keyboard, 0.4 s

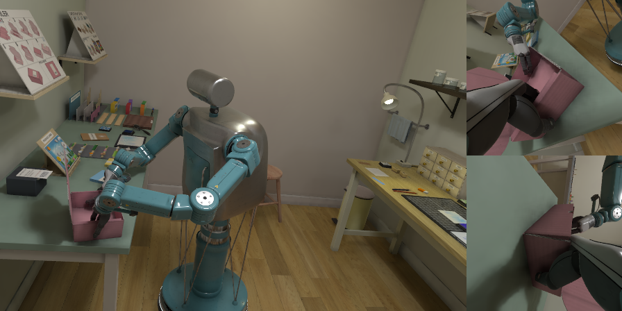R -455 743 1274, -69 66 -30, 39 -1 -92, 5, tips 13 36 124, 21 56 124, 4 57 125. L -365 742 1072, -23 96 -15, 42 -4 -90, 18, tips 16 -33 123, 21 -66 125, 5 -65 124. Base. Camera 1570, 5 34 94, 99 -16 0

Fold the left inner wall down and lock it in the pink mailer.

R> r5 s1 x5 L> x18 thumb 1 -8 -2 index 0 6 -1 middle 0 5 -1
